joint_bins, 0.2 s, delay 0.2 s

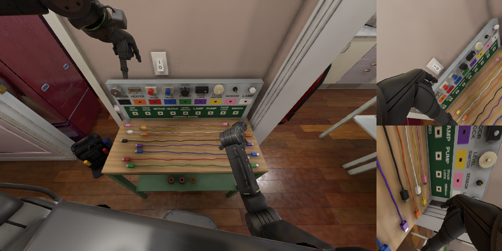R joints 12 5 -22 105 -38 -78 -10, 538 -211 926, 17 -73 -66, 98 20 2, 61, tips 13 -11 103, 13 89 104, 5 37 63, -9 33 56, -18 33 50. L joints -15 131 37 116 104 -60 52, 476 236 1270, 0 0 -100, -100 0 0, 61, tips 13 11 103, 13 -89 104, 5 -37 62, -8 -33 55, -18 -33 51. Torso joints 789. Base. Head 9 51. Camera 128 13 1453, 62 9 -78, 15 -99 0

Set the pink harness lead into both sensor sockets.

128 126 129 127 127 129 127 192 128 128 128 128 128 128 128 128 128 128 128 128 128 128 128 128 128 128 128 128 128 128 193 128 128 128 128 128 128 128 128 128 128 128 128 128 128 128 128 128 128 128 128 128
